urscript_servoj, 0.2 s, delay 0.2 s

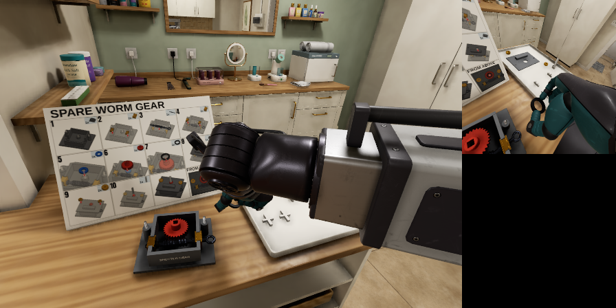R joints -72 85 30 -38 -84 127, 338 480 963, 19 31 -93, 72 -69 -8, 9, tips 18 26 105, 18 67 105, 7 32 74, -8 29 68, -17 31 60. Torso joints 696. Base. Camera -37 476 1297, 87 3 -50, 6 -100 4
servoj([-1.2498, 1.4866, 0.030, -0.6593, -1.4738, 2.2129])
rq_move(231)
set_thumb([0.018, 0.026, 0.105])
set_index([0.018, 0.067, 0.105])
set_middle([0.007, 0.032, 0.074])
set_ring([-0.008, 0.029, 0.068])
set_little([-0.017, 0.031, 0.060])
set_torso([0.696])
set_base([0.000, 0.000, 0.0000])

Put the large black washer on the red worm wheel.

servoj([-1.2901, 1.4845, 0.090, -0.6790, -1.4468, 1.9693])
rq_move(255)
set_thumb([0.017, 0.028, 0.103])
set_index([0.018, 0.063, 0.103])
set_ring([-0.008, 0.029, 0.067])
set_little([-0.016, 0.031, 0.061])
